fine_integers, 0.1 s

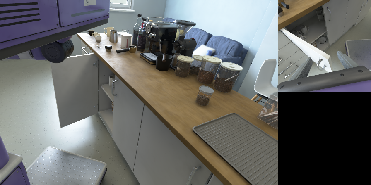R 626 328 849, 15 -69 -71, -98 -21 0, 86. Camera -425 -562 1356, 84 15 -51, 24 -96 12
62575,32843,84875,19615,-15956,8175,8649

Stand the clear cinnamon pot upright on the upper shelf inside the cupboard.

61819,27891,87611,19111,-15793,8461,10008
